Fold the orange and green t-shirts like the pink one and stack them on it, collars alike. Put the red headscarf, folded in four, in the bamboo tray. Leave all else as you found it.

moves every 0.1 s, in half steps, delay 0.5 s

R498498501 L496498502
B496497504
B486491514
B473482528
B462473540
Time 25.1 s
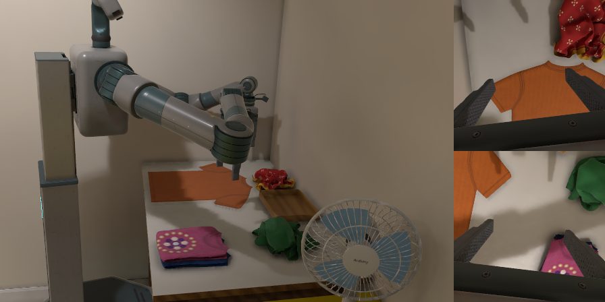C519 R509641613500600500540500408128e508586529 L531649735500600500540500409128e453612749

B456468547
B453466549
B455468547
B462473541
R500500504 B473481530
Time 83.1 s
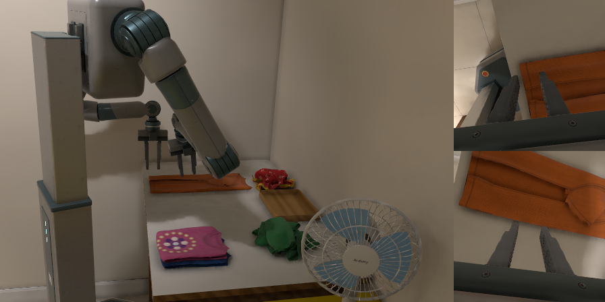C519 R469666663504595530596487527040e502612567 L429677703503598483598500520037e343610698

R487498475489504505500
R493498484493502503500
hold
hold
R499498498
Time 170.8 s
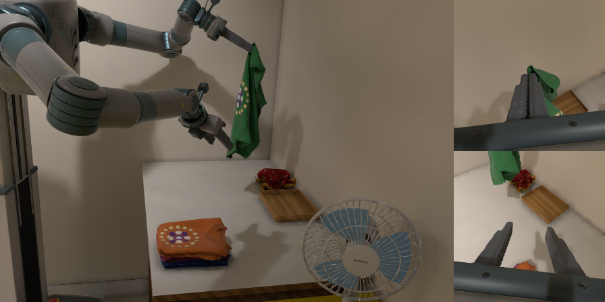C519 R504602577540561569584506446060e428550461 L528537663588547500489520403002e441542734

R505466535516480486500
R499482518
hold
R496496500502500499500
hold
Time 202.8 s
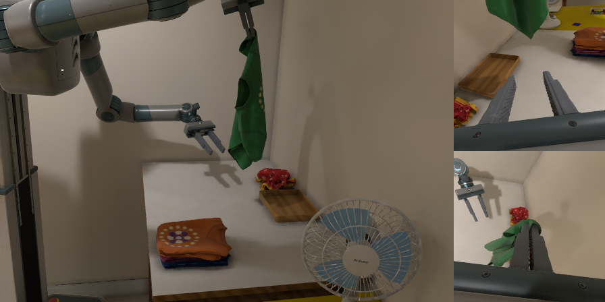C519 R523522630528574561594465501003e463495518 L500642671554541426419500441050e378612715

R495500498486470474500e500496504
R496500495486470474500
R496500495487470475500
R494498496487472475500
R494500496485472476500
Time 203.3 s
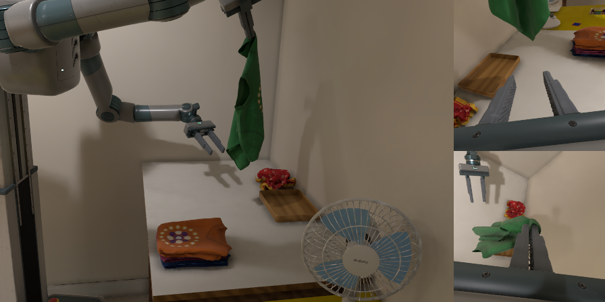C519 R523523630528576559583450525003e464496519 L500642671554541426419500441050e378612715

R494500496485472476500
R494500496485470476500
R494498496487470475500
R494500496487470475500
R494500496487470475500
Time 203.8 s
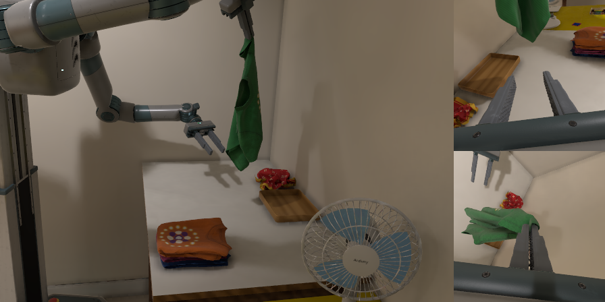C519 R522523630530577557564440548003e464495519 L500642671554541426419500441050e378612715

R495500498487470475500
R495498498487472475500
R497498497487472475500
R497498497485472476500e499496503
R496498495485470476500
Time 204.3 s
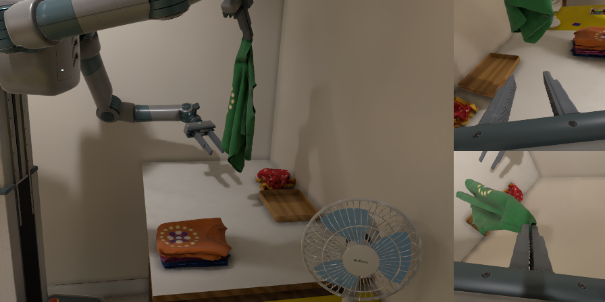C519 R522524630531578555540437567003e464495519 L500642671554541426419500441050e378612715

R494498496485470476500
R494498496487472475500
R497498497490482483500
R497498497496490491500
hold
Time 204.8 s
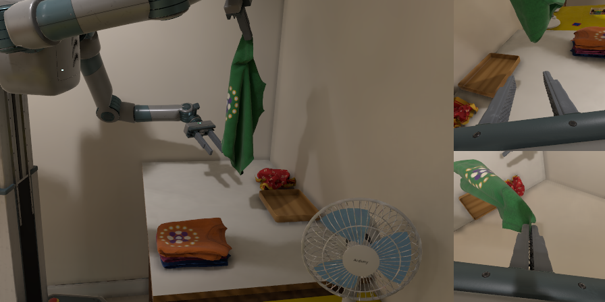C519 R522524630533578554512440579003e463494519 L500642671554541426419500441050e378612715

hold
R497498497
hold
hold
hold
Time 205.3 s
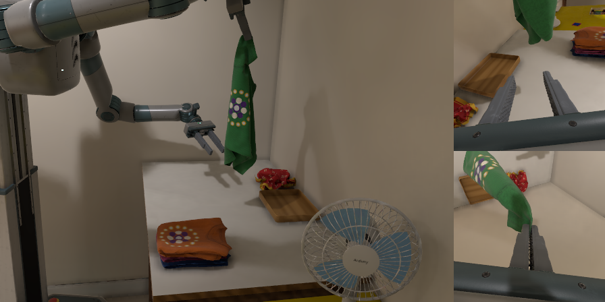C519 R521524630535577553495445583003e463494519 L500642671554541426419500441050e378612715

hold
hold
hold
hold
hold
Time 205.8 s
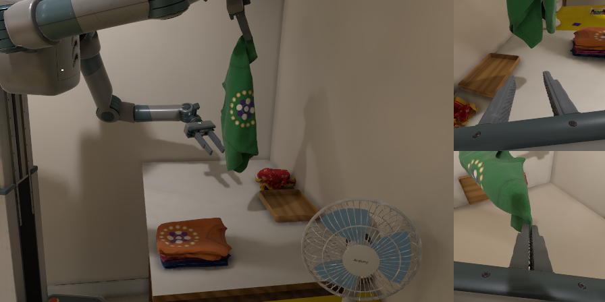C519 R521524630535577553495445583003e463494519 L500642671554541426419500441050e378612715

hold
hold
hold
hold
hold
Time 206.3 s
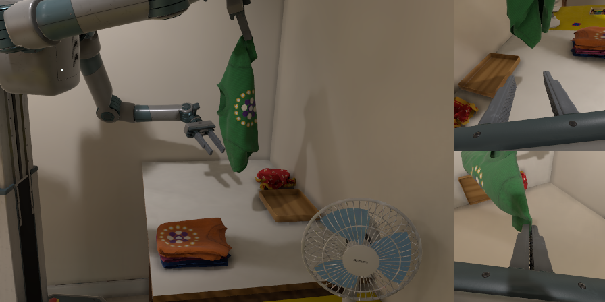C519 R521524630535577553495445583003e463494519 L500642671554541426419500441050e378612715

hold
hold
hold
hold
hold
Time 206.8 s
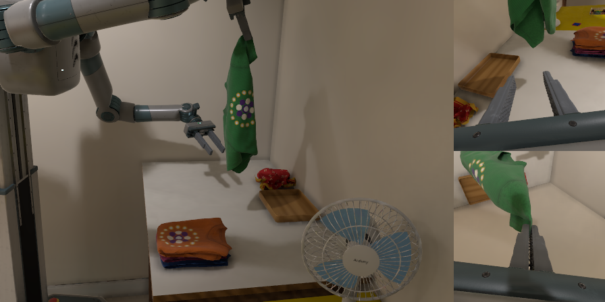C519 R521524630535577553495445583003e463494519 L500642671554541426419500441050e378612715

hold
hold
hold
hold
hold
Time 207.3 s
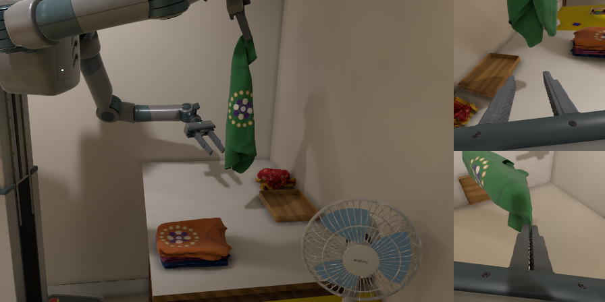C519 R521524630535577553495445583003e463494519 L500642671554541426419500441050e378612715

hold
hold
hold
hold
hold
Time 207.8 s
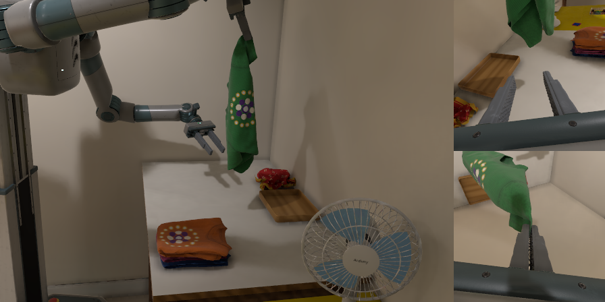C519 R521524630535577553495445583003e463494519 L500642671554541426419500441050e378612715

hold
hold
hold
hold
hold
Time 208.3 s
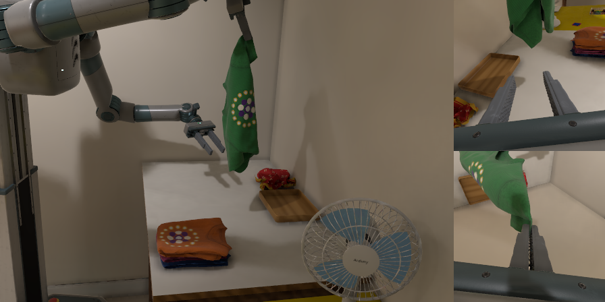C519 R521524630535577553495445583003e463494519 L500642671554541426419500441050e378612715

hold
hold
hold
hold
hold
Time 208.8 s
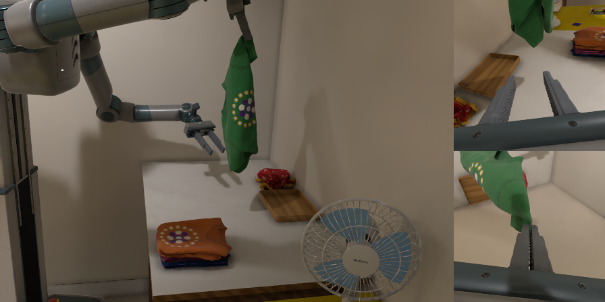C519 R521524630535577553495445583003e463494519 L500642671554541426419500441050e378612715

hold
hold
hold
hold
hold
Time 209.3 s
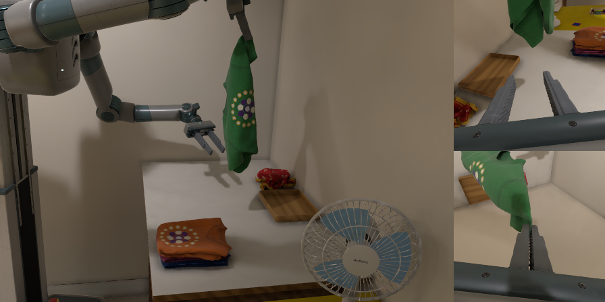C519 R521524630535577553495445583003e463494519 L500642671554541426419500441050e378612715

hold
hold
hold
hold
hold
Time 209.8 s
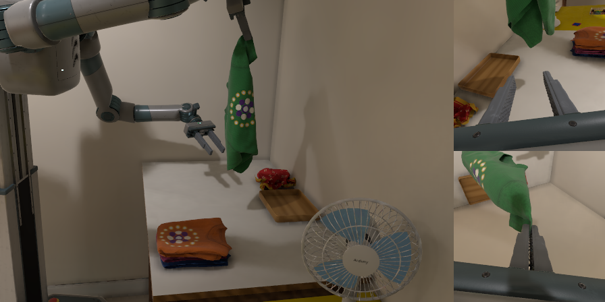C519 R521524630535577553495445583003e463494519 L500642671554541426419500441050e378612715

hold
hold
hold
hold
hold
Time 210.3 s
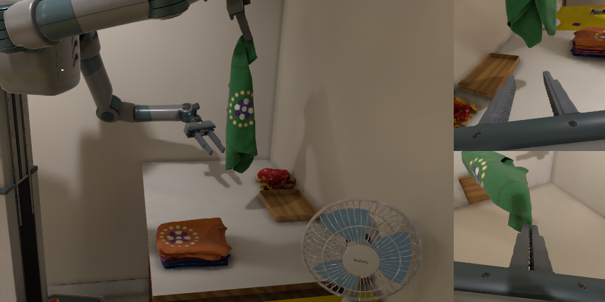C519 R521524630535577553495445583003e463494519 L500642671554541426419500441050e378612715

hold
hold
hold
hold
L488494492499500498504
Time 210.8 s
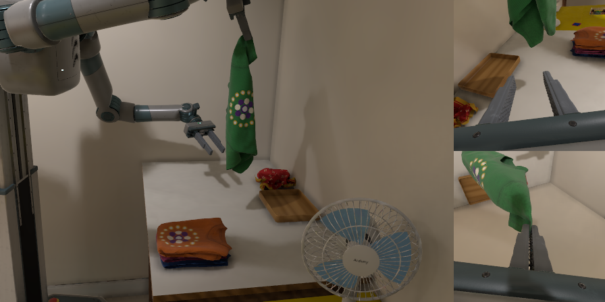C519 R521524630535577553495445583003e463494519 L500642671554541426419500441050e378612715

L480492485499500498508
L474492481499498498500
L471492480499498498504
L471492480
L471492480499498498505
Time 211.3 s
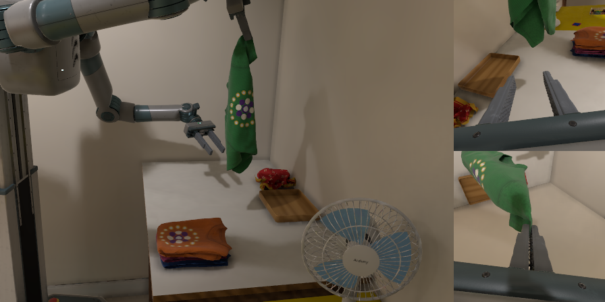C519 R521524630535577553495445583003e463494519 L500642671554541426419500441054e378612715

L474492481
L474492481497498499504
L473490479
L471492480497500499504
L471492480499500498500
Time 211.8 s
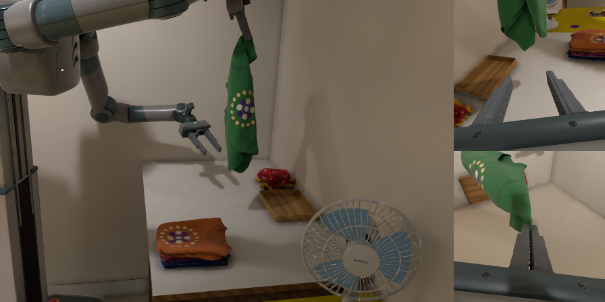C519 R521524630535577553495445583003e463494519 L494640667555540427420500440067e371614714

L474492481499498498505
L473492479
L474492481
L480492485
hold
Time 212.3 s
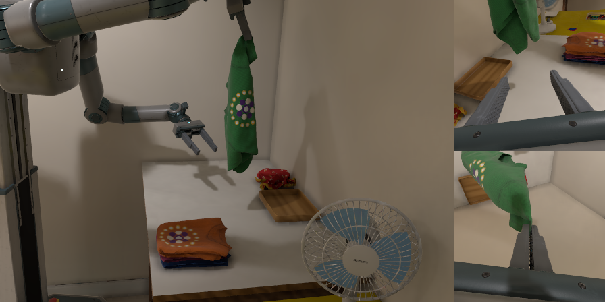C519 R521524630535577553495445583003e463494519 L489639663556538427421500439075e365614713

hold
hold
L512500492497504499496
L524502485495508498493
L535502480494512496500
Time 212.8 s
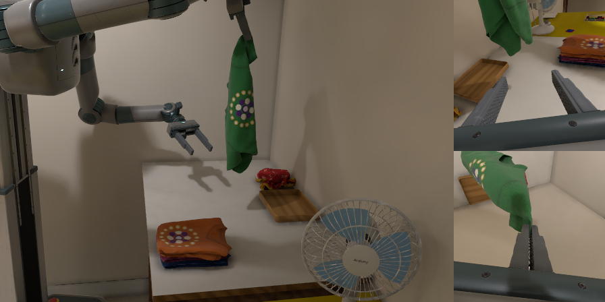C519 R521524630535577553495445583003e463494519 L484638660557538427421500438080e360615712

L535504480494514496497
L536502482496514495500
L535502480496514495496
L535502480496512495500
L537502479495512498497
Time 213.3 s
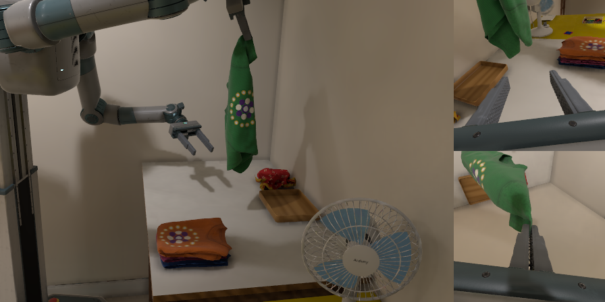C519 R521524630535577553495445583003e463494519 L488638658554535424419500442073e366615711

L535502480495512498500
L537502479495514498497
L535502480494514496500
L533500481496512495500
L522500486497508497500
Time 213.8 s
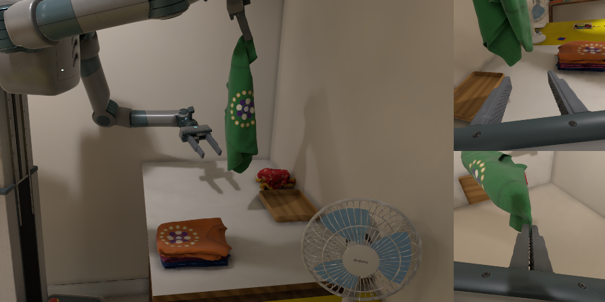C519 R521524630535577553495445583003e463494519 L496639654547530417413500450063e379616708

hold
hold
hold
hold
hold
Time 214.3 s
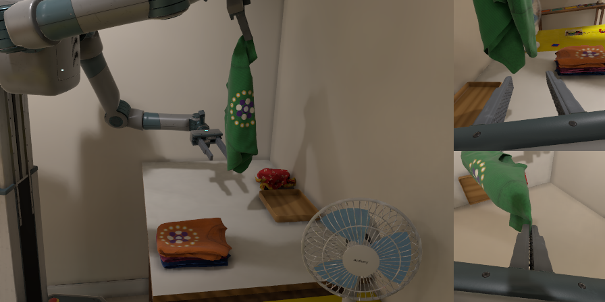C519 R521524630535577553495445583003e463494519 L504640650540526412409500459060e392615704

L499494483497498499495
L501488469494498496490
L502486457490498493500
L503484459489498494495
L503486459489496494500
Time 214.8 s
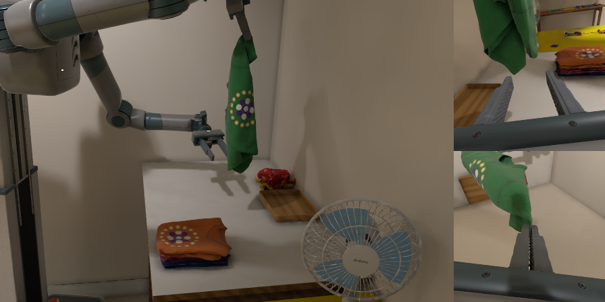C519 R521524630535577553495445583003e463494519 L504640650539526412409500459060e393615704

L504488461489496494495
L502492462489496494500
L503494463489498494500
L504496465
L507496466
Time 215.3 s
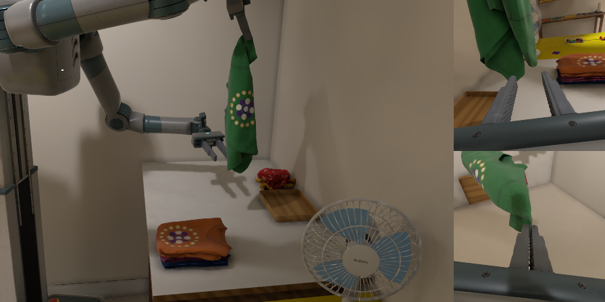C519 R521524629535577553495445583003e463494519 L505638643542518411409500458045e392618699

L507498468
L507498468
L508498470
L509498472
L510498474
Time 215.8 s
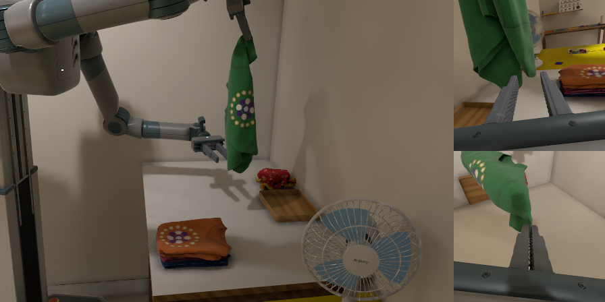C519 R521524629535577553495445583003e463494519 L507637635544511411410501456040e392620692

L510500474
L510502474
L511502475
L513502476
L513504481
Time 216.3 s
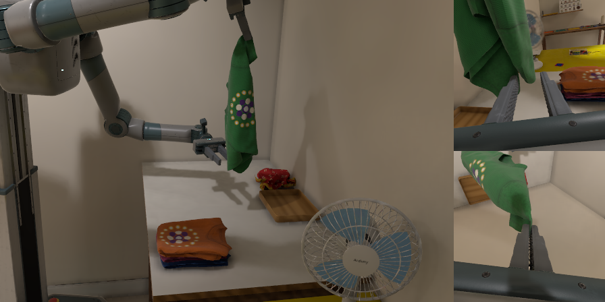C519 R521524629535577553495445583003e463494519 L509637629544511411410500456040e395621688

L509502485
hold
hold
L497498499
hold
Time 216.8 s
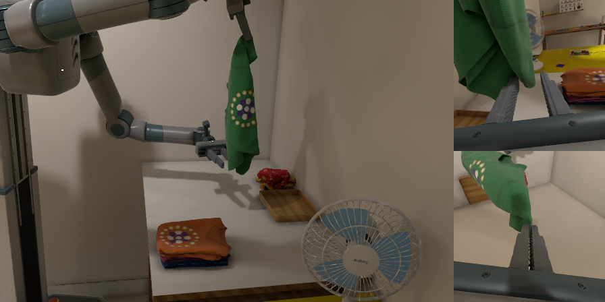C519 R521524629535577553495445583003e463494519 L512638624544511411410500456040e398621685

hold
hold
hold
hold
hold
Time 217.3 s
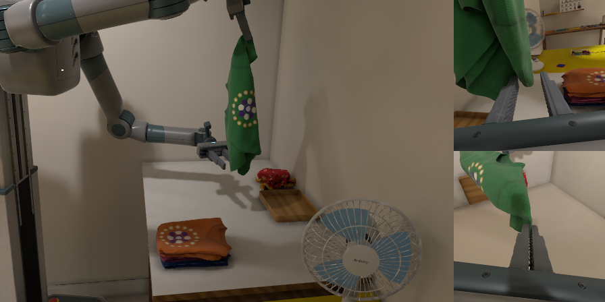C519 R521524629535577553495445583003e463494519 L513639623544511411410500456040e398620684

hold
hold
hold
L496498500500500500491
L493498499500500500482
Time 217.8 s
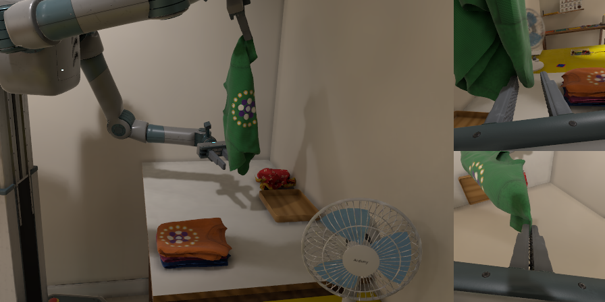C519 R521524629535577553495445583003e463494519 L513639623544511411410500456040e398620684

hold
L492498497500500500490
hold
hold
hold
L497498499500500500494
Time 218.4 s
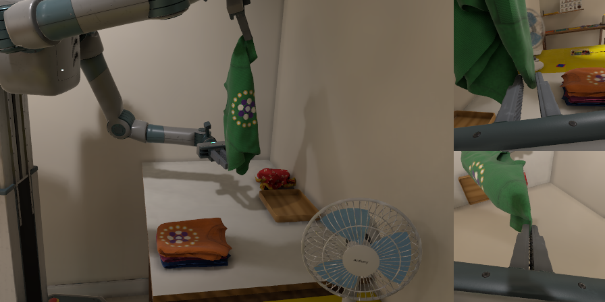C519 R521524629535577553495445583003e463494519 L512639623544511411410500456022e398621684

hold
L495496498500500500504
hold
L497498499500500500497
hold
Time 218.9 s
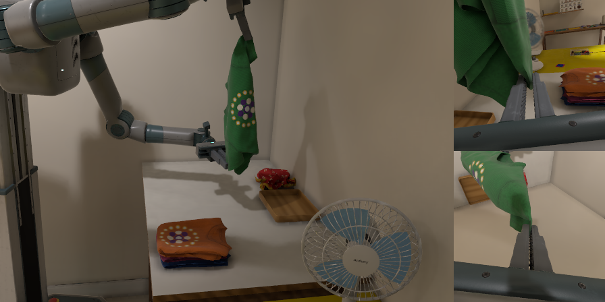C519 R521524629535577553495445583003e463494519 L512639623544511411410500456003e397621684

L499498498
L497496499500500500504
L497496499500500500495
L497498499
hold
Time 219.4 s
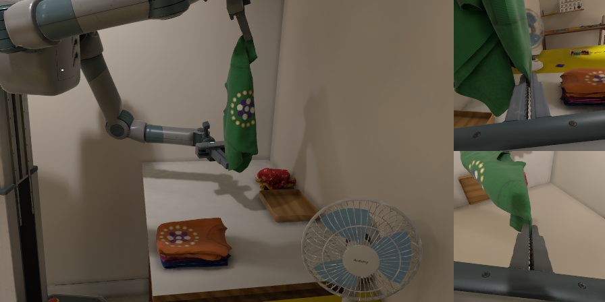C519 R521524629535577553495445583003e463494519 L512639623544511411410500456002e397621684

hold
hold
hold
hold
hold
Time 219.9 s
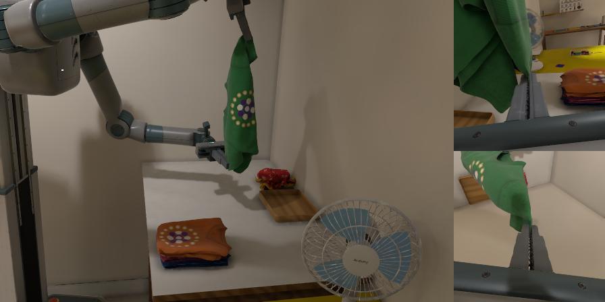C519 R521524629535577553495445583003e463494519 L512639623544511411410500456002e397621684

hold
hold
hold
hold
hold
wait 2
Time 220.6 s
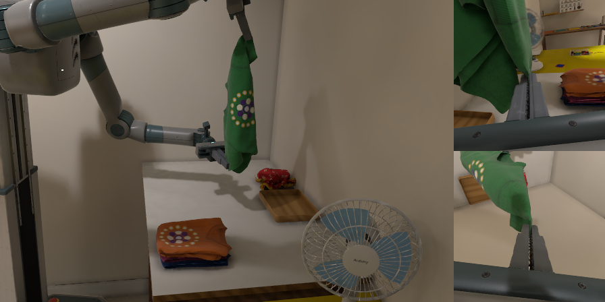C519 R521524629535577553495445583003e463494519 L512639623544511411410500456002e397621684

hold
B502497507
B506491520
B511484537
B515478552
B518473563
B520470569
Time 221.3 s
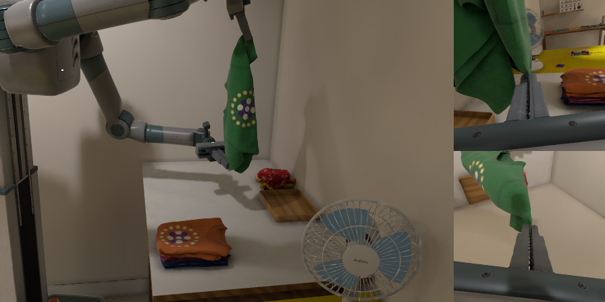C519 R521524630535577553495445583003e464494519 L512639623544511411410500456002e397621684

B521469571
B521471568
B518475560
B514480549
B509486534
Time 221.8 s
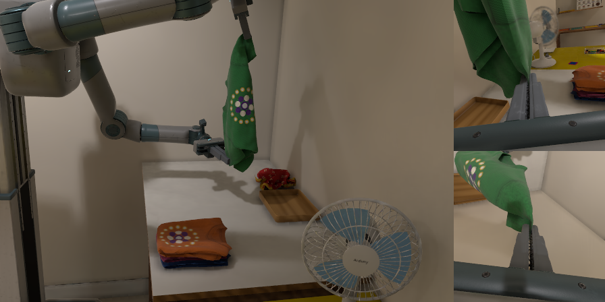C519 R521524648525577558481445581003e485495531 L513639640558511419419500442002e389621680

B505493517
hold
hold
hold
hold
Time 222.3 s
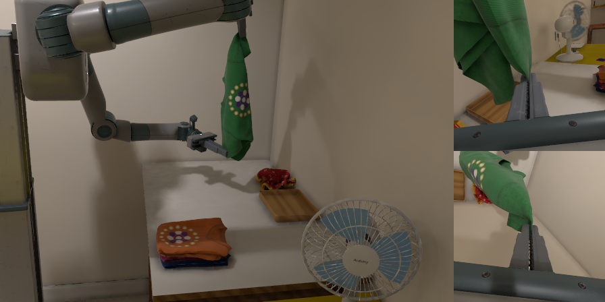C519 R517524671512577562464445575003e505494548 L510639662574511433433500426002e380621675

hold
hold
hold
hold
hold
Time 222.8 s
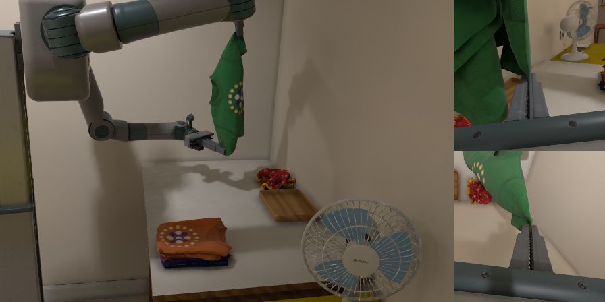C519 R515524673511577563463445575003e505494549 L509639664575511435434500425002e380621675

hold
hold
hold
hold
R500492487501506502500 L497496508507500501500
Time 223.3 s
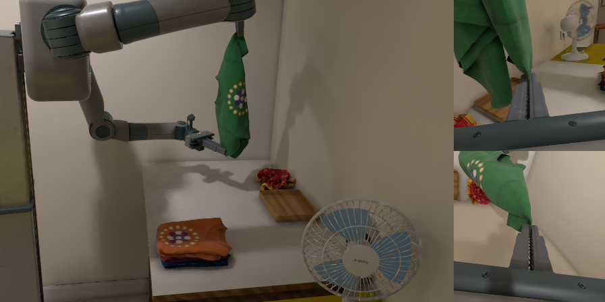C519 R515524673511577563463445575003e505494549 L509639664575511435434500425002e380621675

R504486476502514505500 L496492520512502503500
R508482465501518508500 L496488530518502505500
R511484457501520508500 L497486537520502504500
R513488452501520508500 L496484544520502504500
R517492446501522508500 L495480551520502504500
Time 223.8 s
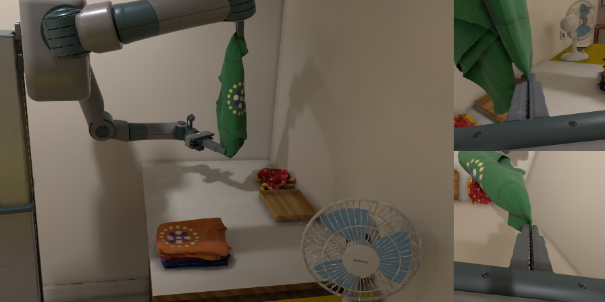C519 R516524673511577563463445575003e505494548 L509639664575511435434500425002e380621675

R518498439502528510500 L496474559527502505500
R522500428502534514500e503494444 L496468568535502508500
R524504417503540516500 L494458579539504509500
R527506409504542518500 L494450588542504510500
R528510406504544518500 L496444592542504510500
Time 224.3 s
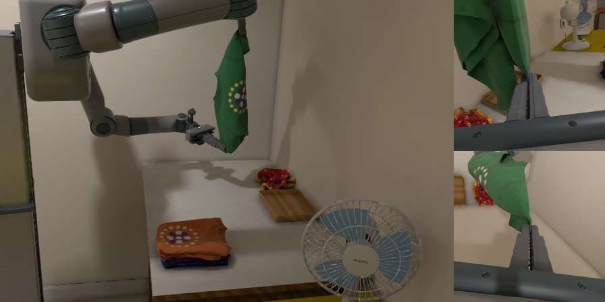C519 R518521666516577562477442578003e506493541 L508637671573522436433508426002e379617684

R528516408504544518500 L498442591542504510500
R527524411502544519500 L500438588542504510500
R525534416502544519500e498510442 L499436584543504511500
R523548419502544519500 L499432580543504511500
R522560422503544516500 L500430577543504511500
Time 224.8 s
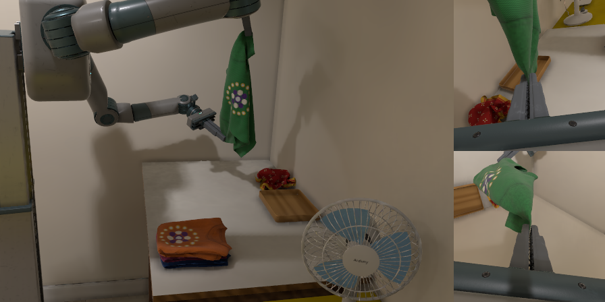C519 R524522649524578558505439579003e507492526 L508629688570542443430522432002e380607701

R521570427503544516500 L501428570542504510500
R520576434504544518500 L505428564542504510500
R518580443504544518500 L506430557542504510500
R516584449503542516500 L508428551539504509500
R514588454502540514500e503540483 L507428545537504509500
